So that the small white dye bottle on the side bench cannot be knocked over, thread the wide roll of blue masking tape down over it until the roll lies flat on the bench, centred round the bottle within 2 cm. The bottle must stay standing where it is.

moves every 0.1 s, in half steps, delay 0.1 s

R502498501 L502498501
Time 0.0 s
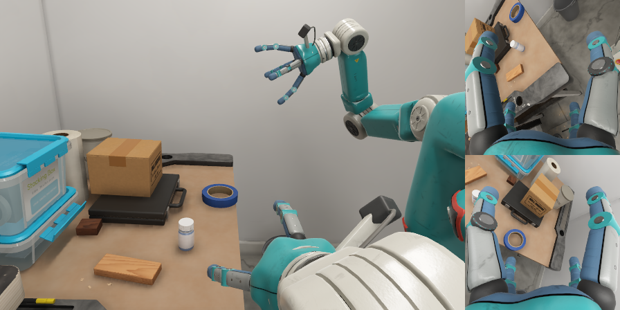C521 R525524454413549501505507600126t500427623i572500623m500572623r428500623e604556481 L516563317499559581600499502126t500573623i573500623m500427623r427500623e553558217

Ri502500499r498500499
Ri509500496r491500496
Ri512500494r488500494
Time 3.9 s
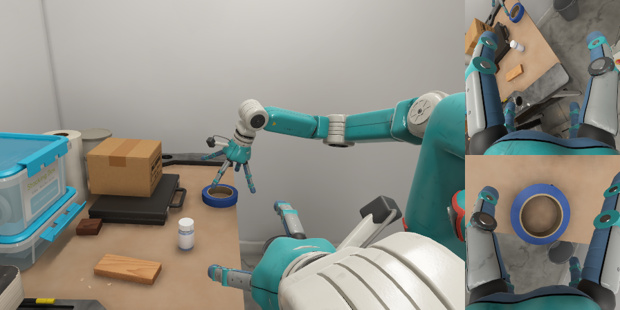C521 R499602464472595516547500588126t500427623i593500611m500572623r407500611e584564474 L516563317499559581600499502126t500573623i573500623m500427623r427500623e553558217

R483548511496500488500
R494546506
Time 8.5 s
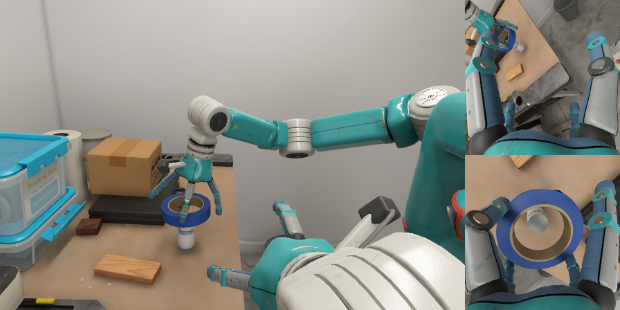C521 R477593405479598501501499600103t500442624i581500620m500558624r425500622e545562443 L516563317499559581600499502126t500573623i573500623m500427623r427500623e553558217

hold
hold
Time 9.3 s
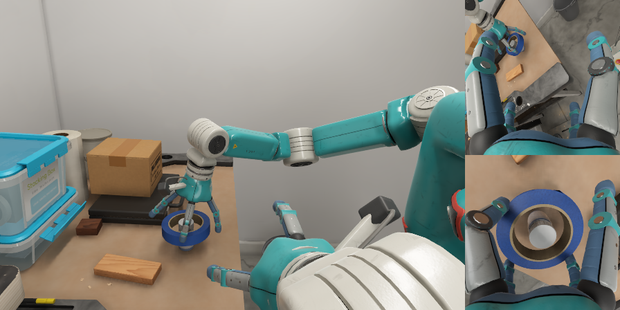C521 R478607405479598501500499600103t500442624i581500620m500558624r425500622e548568443 L516563317499559581600499502126t500573623i573500623m500427623r427500623e553558217

R502540501
R502528501
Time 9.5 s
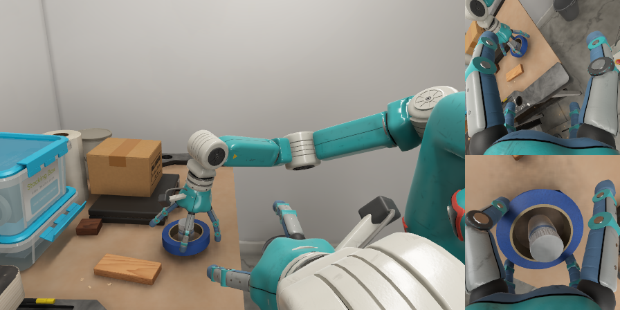C521 R478612405479598501500499600103t500442624i581500620m500558624r425500622e549570442 L516563317499559581600499502126t500573623i573500623m500427623r427500623e553558217

R503518499
R502508501
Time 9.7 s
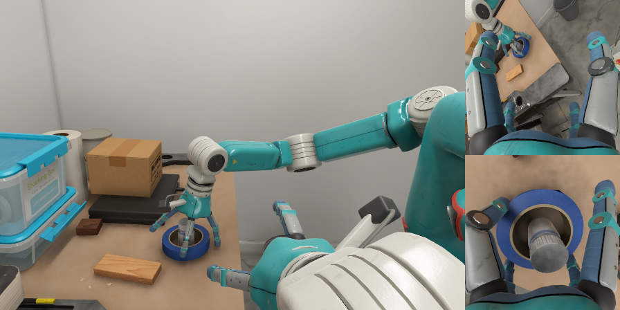C521 R478615405479598501500499600103t500442624i581500620m500558624r425500622e549572442 L516563317499559581600499502126t500573623i573500623m500427623r427500623e553558217

R502500501
R502500501
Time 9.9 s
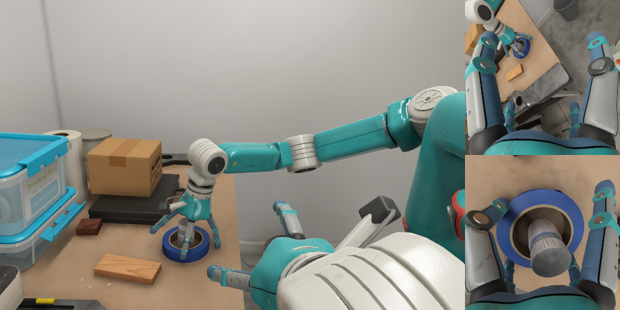C521 R478616405479598501499499600103t500442624i581500620m500558624r425500622e550572442 L516563317499559581600499502126t500573623i573500623m500427623r427500623e553558217

hold
hold
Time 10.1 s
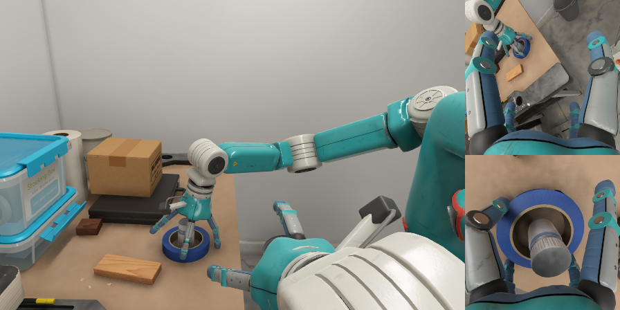C521 R478616405479598501500499600103t500442624i581500620m500558624r425500622e550572442 L516563317499559581600499502126t500573623i573500623m500427623r427500623e553558217

Rt500522499m500467497
Rt500499500m500500501
Rt500499500m500501500
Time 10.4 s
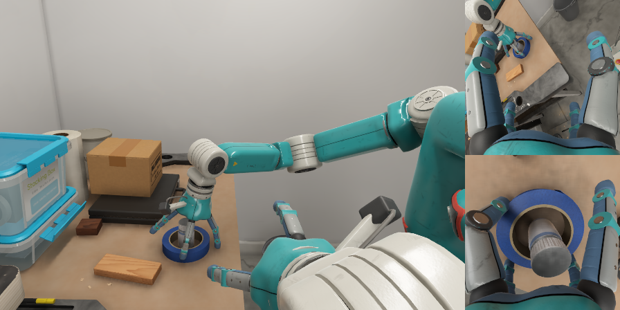C521 R478616405479598501500499600104t500441623i581500620m500558624r425500622e550572442 L516563317499559581600499502126t500573623i573500623m500427623r427500623e553558217

Rt500498500m500502500
Rt500498500m500503500
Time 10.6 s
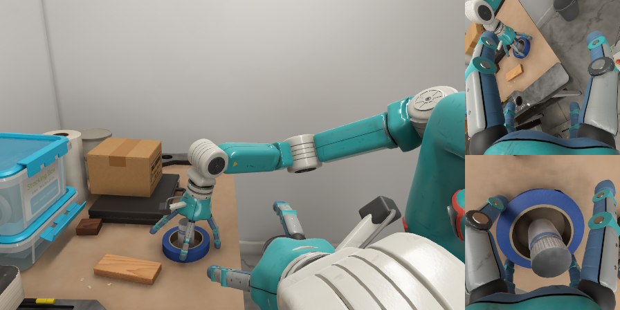C521 R478616405479598501500498600108t500439623i581500620m500560624r425500622e550572442 L516563317499559581600499502126t500573623i573500623m500427623r427500623e553558217

Rt500491500i504500497m500508500r494500497
Rt500489500i508500495m500510500r490500495
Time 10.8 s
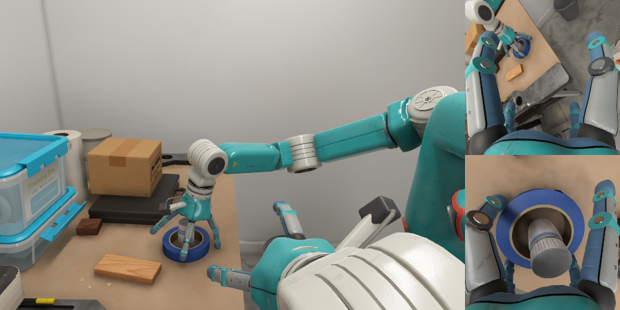C521 R478616405479598501500498600112t500437623i581500620m500562624r424500622e550572442 L516563317499559581600499502126t500573623i573500623m500427623r427500623e553558217

Ri511500492r482500489
Rm500504500r487500491
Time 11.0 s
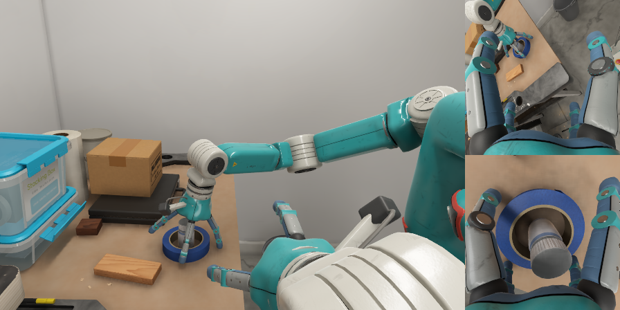C521 R478616405479598501500498600126t500429623i586500617m500570624r417500618e550572442 L516563317499559581600499502126t500573623i573500623m500427623r427500623e553558217

Rm500502500r490500492
R502486501m500501499
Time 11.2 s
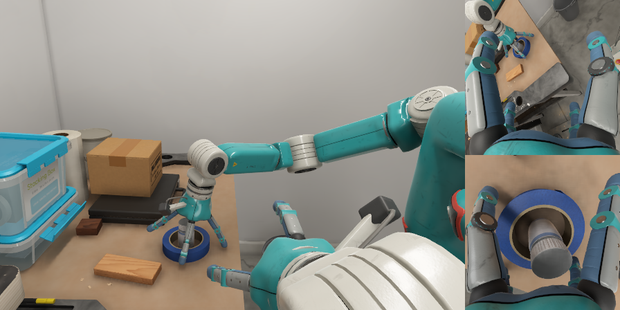C521 R478616405479598501500498600126t500427623i589500615m500572624r409500612e550572442 L516563317499559581600499502126t500573623i573500623m500427623r427500623e553558217

R502466501i504500497e496496501
R504438499499502502500
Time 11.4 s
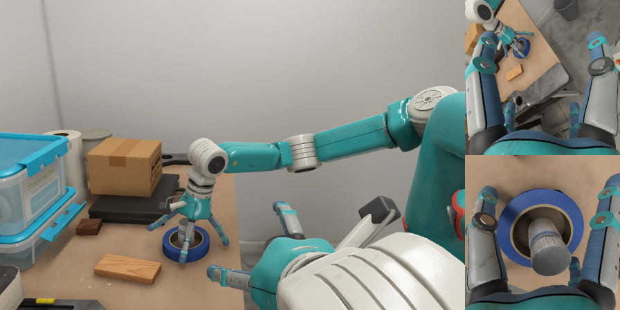C521 R478615405479598501500499600126t500427623i589500615m500572624r405500609e550572442 L516563317499559581600499502126t500573623i573500623m500427623r427500623e553558217

R511416498499502504500i504500496
R522404499500502506500i503500497
